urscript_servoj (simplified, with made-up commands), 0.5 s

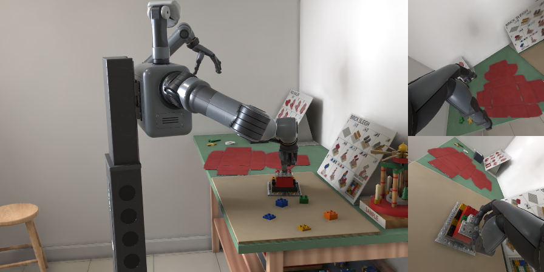R joints 38 69 -61 124 63 -41 5, 491 -116 98, 0 1 -100, 52 85 1, 6, tips 17 29 107, 25 59 108, 6 44 74, -13 40 66. L joints -28 73 70 126 93 -97 15, 363 486 447, 0 0 -100, -100 0 0, 96, tips 17 13 122, 29 -106 123, 6 -107 125, -18 -107 121. Torso joints 680. Base. Camera -284 -1769 629, 26 94 -21, 96 -27 -3
right: servoj([0.6699, 1.2069, -1.0716, 2.1573, 1.0910, -0.7183, 0.0874])
right: rq_move(240)
right: set_thumb([0.017, 0.029, 0.107])
right: set_index([0.025, 0.059, 0.108])
right: set_middle([0.006, 0.044, 0.074])
right: set_ring([-0.013, 0.040, 0.066])
left: servoj([-0.4913, 1.2711, 1.2238, 2.1935, 1.6238, -1.6856, 0.2644])
left: rq_move(0)
left: set_thumb([0.017, 0.013, 0.122])
left: set_index([0.029, -0.106, 0.123])
left: set_middle([0.006, -0.107, 0.125])
left: set_ring([-0.018, -0.107, 0.121])
set_torso([0.680])
set_base([0.000, 0.000, 0.0000])

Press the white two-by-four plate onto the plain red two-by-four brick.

right: servoj([0.6614, 1.1916, -1.0814, 2.1374, 1.0725, -0.7105, 0.0834])
right: rq_move(252)
right: set_thumb([0.018, 0.033, 0.107])
right: set_index([0.025, 0.058, 0.109])
right: set_middle([0.006, 0.044, 0.076])
set_base([0.000, 0.000, 0.0002])
